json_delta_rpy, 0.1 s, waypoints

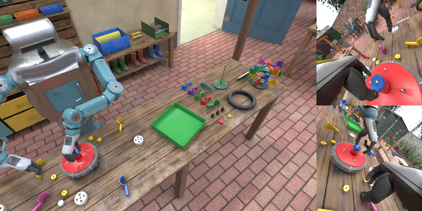R 497 -291 153, 0 0 -100, 72 70 0, 34, tips 15 22 125, 24 71 125, 6 71 125. L 530 -102 138, 0 1 -100, -70 72 1, 28, tips 10 -15 124, 15 -74 126, 6 -44 74. Base. Camera 1154 19 946, -58 38 -72, 59 81 -4

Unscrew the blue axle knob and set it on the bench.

{"right": {"position": {"x": -0.4, "y": 1.3, "z": 1.1}, "rotation": {"roll": 0.0, "pitch": -0.1, "yaw": 0.0}, "thumb": {"thumb_x": 0.1, "thumb_y": 0.3, "thumb_z": -0.1}, "index": {"index_x": 0.0, "index_y": -0.3, "index_z": 0.1}, "middle": {"middle_x": 0.0, "middle_y": 0.2, "middle_z": 0.1}}, "left": {"position": {"x": -27.7, "y": -29.3, "z": 0.0}, "rotation": {"roll": -0.4, "pitch": -0.2, "yaw": -0.1}, "grip": 0.27, "thumb": {"thumb_x": 6.5, "thumb_y": -4.0, "thumb_z": -0.1}, "index": {"index_x": 0.0, "index_y": -1.1, "index_z": 0.0}, "middle": {"middle_x": 0.0, "middle_y": 0.0, "middle_z": 0.1}}, "base": {"forward": 0.1, "left": 0.2, "turn_left": 0.0}}
